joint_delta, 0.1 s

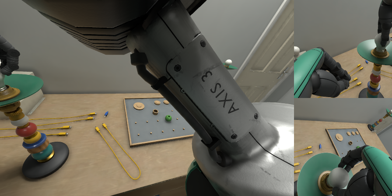R joints 149 -20 -125 45 122 -116 120, 524 44 354, 0 -2 -100, 22 -97 2, 38, tips 15 20 124, 24 74 125, 6 73 125, -10 43 56, -22 42 51. L joints 76 47 -25 81 109 -87 -4, 564 209 318, -23 -57 -79, -73 63 -25, 0, tips 13 -41 124, 21 -49 125, 4 -52 125, -12 -51 122, -28 -53 109. Torso joints 163. Base. Head -41 24. Camera 173 -60 472, 58 -60 -55, -64 -76 15

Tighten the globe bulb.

R513532528563470539466485t501508499i499495500m500496499r500500500l501500500 L502499499498499499500500t501496499i500500500m500500500r500499500l500500500 B500500500
